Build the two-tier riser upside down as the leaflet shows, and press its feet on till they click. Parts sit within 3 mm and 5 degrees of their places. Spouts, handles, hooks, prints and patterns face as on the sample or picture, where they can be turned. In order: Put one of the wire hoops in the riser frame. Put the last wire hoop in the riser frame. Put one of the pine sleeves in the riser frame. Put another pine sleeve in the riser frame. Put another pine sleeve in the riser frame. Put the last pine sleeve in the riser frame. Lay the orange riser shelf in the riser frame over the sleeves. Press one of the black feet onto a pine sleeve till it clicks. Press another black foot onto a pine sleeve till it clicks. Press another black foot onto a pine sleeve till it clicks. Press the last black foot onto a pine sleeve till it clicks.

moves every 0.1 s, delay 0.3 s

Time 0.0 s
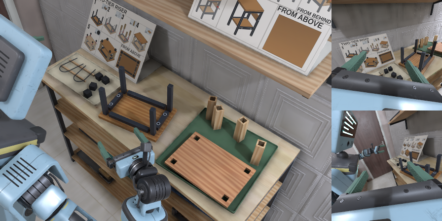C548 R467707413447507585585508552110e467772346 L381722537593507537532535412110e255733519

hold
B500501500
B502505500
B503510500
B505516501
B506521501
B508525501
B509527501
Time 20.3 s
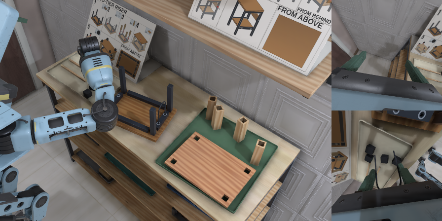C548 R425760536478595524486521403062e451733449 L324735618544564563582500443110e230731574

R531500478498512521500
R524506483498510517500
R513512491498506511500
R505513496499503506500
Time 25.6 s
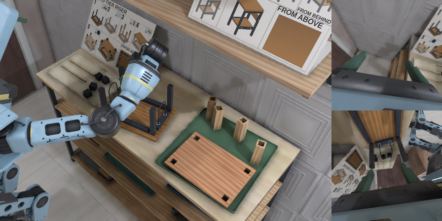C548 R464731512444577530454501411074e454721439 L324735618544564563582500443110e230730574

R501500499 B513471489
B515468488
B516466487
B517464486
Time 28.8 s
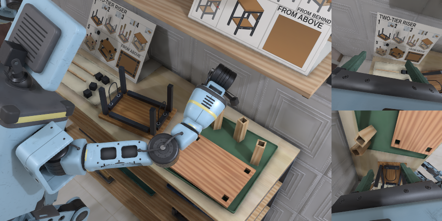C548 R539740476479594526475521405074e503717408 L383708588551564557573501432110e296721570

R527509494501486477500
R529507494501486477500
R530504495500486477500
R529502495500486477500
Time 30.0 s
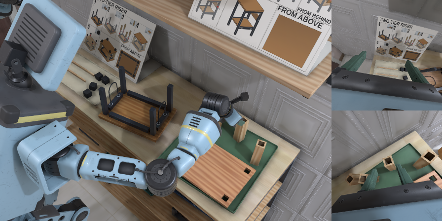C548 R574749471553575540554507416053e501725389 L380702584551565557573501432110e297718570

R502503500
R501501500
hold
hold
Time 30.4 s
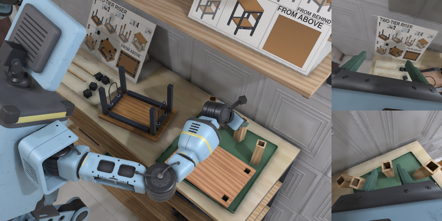C548 R578753472558568545561501420053e500728386 L380702584551565557573501432110e297718570

R502505502
R504510504
R507516506
R509519507
R508518506e502502509
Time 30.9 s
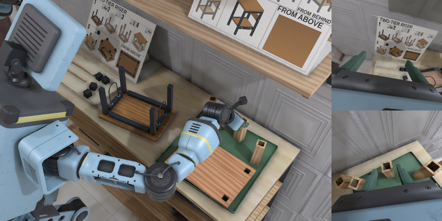C548 R579755473558568545560501420053e501728387 L380702584551565557573501432110e297718570

R506513504
R503506502
hold
hold
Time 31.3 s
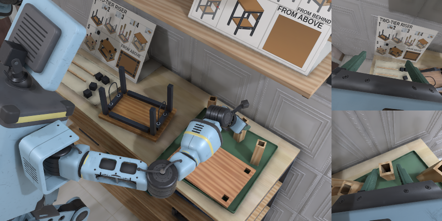C548 R582761475558569545560501420053e501730390 L380702584551565557573501432110e297717570

R499499500499500500460
R500499500499500500460
R500500500500500500460
R500500500500500500465
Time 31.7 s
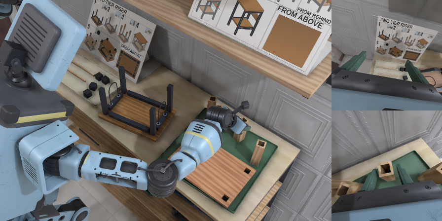C548 R582763475558569544560501420049e502730391 L380702584551565557573501432110e297717570

hold
hold
R500494500
R500485500501499500500
R499470501501498500500
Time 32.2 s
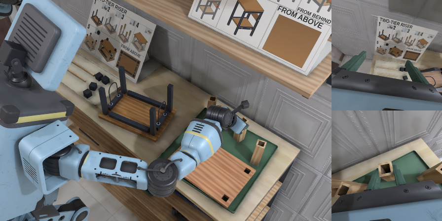C548 R582762475558569544560501420033e502730391 L380702584551565557573501432110e297717570

R497458501500497500500
R492445505500495500500
R486440508500494500500
R475444514500493500500
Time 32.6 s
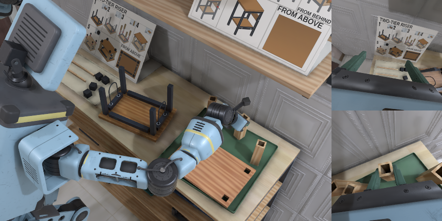C548 R582756475557568546562501421033e502728391 L380702584551565557573501432110e297717570

R464455519500492500500
R453472524500492500500e500489499
R445485529500492500500e499493498
R442492530500492500500e500496501
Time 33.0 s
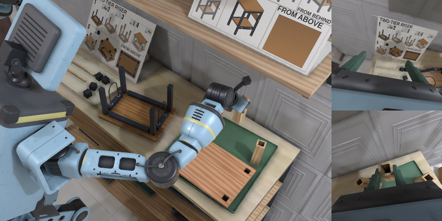C548 R575732479553568550568501427033e502721394 L380702584551565557573501432110e297717570

R440492531500491500500
R440489531500491501500
R441485530500492501500
R442481530500492501500
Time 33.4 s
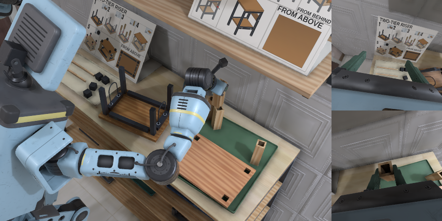C548 R553723490547568556576500435033e502718393 L380702584551565557573501432110e297717570

R444481529500492500500e501487524
R450487526500492500500e500489522
R460495520500493500500e499491516
R475508513500495501500e500500508 Le501501501
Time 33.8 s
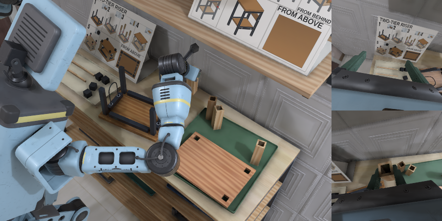C548 R527717502540568561584501445033e502715400 L380702584551565557573501432110e297717570

R489512506500497500500
R497510502
R500507500
hold
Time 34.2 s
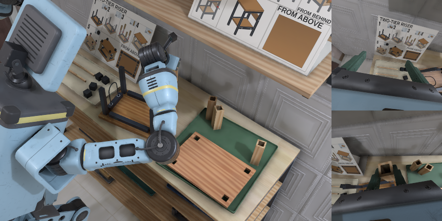C548 R509715511533569565589501454033e502712407 L380702585551565557573501432110e297717570

R500500500
hold
hold
R500504500
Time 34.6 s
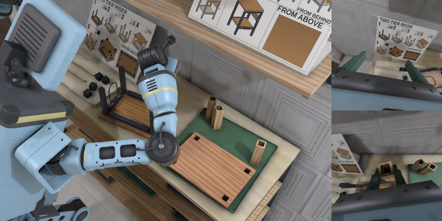C548 R509718511533569565589500454033e503713407 L380702584551565557573501432110e297717570

R500507500500501500500
R500509500
R500511500
R500519500
R500528499
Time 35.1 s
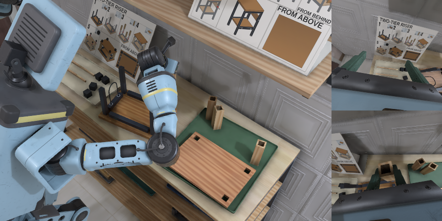C548 R509720511533569565589500454033e503714406 L380702584551565557573501432110e297717570

R500539500
R500547500
R500550500
R500548500e499517492
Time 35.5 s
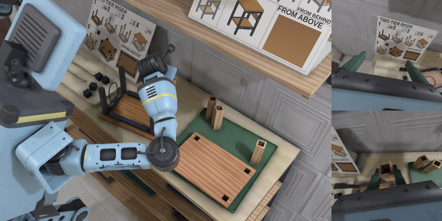C548 R509729511533569565589500454033e503718405 L380702584551565557573501432110e297717570

R500541499e499513493
R500531499e499511496
R500522500e500508497
R500514500
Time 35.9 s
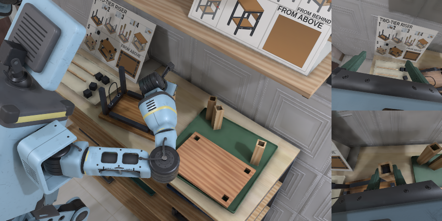C548 R509750511533569565589501454033e503726401 L380702584551565557573501432110e297717570

R499507500
hold
hold
hold
